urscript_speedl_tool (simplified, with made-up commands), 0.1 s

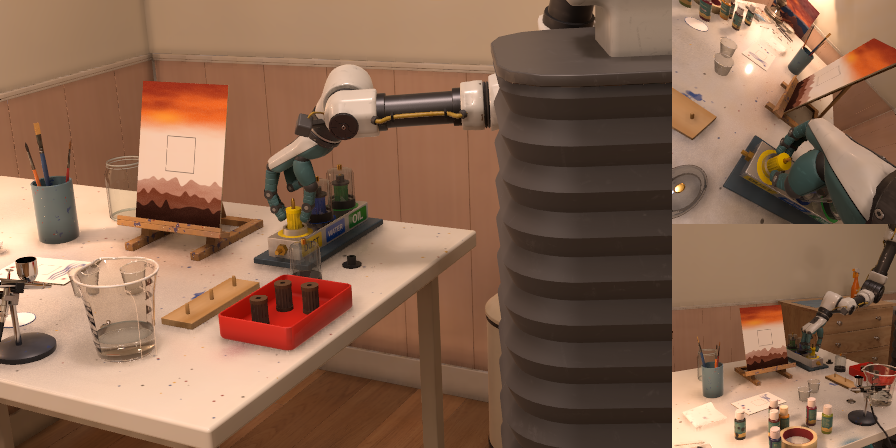R -101 530 1709, 0 100 0, -86 0 50, 24, tips 17 27 125, 23 65 125, 7 67 124, -10 43 56, -22 42 51. Base. Camera 1338, -2 31 95, 100 6 0

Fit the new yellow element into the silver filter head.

speedl(in_tool([0.002, -0.005, -0.122, 0.00, 0.00, 0.00]), a=5)
rq_move(171)
set_thumb([0.007, 0.013, 0.010])
set_index([0.000, 0.000, 0.000])
set_middle([-0.002, -0.008, 0.009])
set_ring([0.000, 0.007, 0.034])
set_little([-0.011, 0.018, 0.012])
set_base([0.000, 0.000, 0.00])
